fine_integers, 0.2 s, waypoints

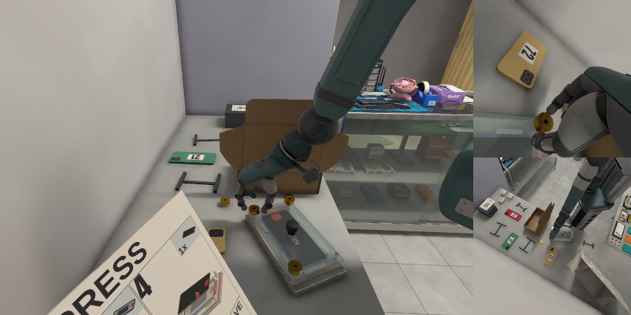R 426 331 53, 0 0 -100, 76 65 0, 19, tips 15 23 124, 15 70 126, 6 44 74. Base. Camera 78 664 452, 68 -55 -49, -62 -78 1
42626,33063,5298,13199,28502,16,1869,1514,2333,12432,1537,7045,12559,597,4360,7418,0,0,0

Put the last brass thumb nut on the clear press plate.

42626,33059,5296,13195,28510,19,2285,1570,2047,12427,1525,7317,12555,584,4362,7436,-1,-1,-3
